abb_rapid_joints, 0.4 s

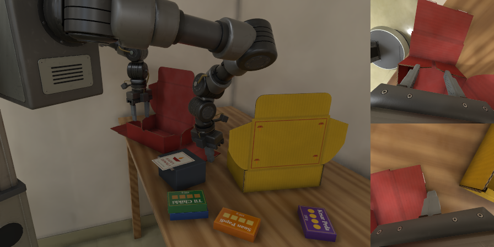R joints 81 32 -122 101 -50 -29 -19, 505 -255 14, 26 -3 -96, -10 -99 0, 0. L joints 85 17 -110 83 -68 -3 61, 546 154 82, 1 -1 -100, 100 -9 1, 60. Torso joints 792. Base. Camera -267 -739 475, 74 58 -34, 62 -79 0
T_ROB_R: MoveAbsJ [80.6,31.8,-122.1,101.1,-50.0,-28.9,-18.9], vmax, fine, tool0;
T_ROB_R: g_MoveTo 0.0;
T_ROB_L: MoveAbsJ [84.8,17.2,-109.7,83.0,-67.8,-2.6,60.9], vmax, fine, tool0;
T_ROB_L: g_MoveTo 60.3;
Set_torso [792.0];
Set_base [0.0,0.0,0.0];

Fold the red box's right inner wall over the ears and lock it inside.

T_ROB_R: MoveAbsJ [84.1,29.6,-119.9,104.0,-55.8,-26.9,-13.0], vmax, fine, tool0;
T_ROB_R: g_MoveTo 0.2;
T_ROB_L: MoveAbsJ [83.8,17.0,-110.2,81.2,-67.0,-2.0,59.5], vmax, fine, tool0;
T_ROB_L: g_MoveTo 62.2;
Set_torso [791.0];
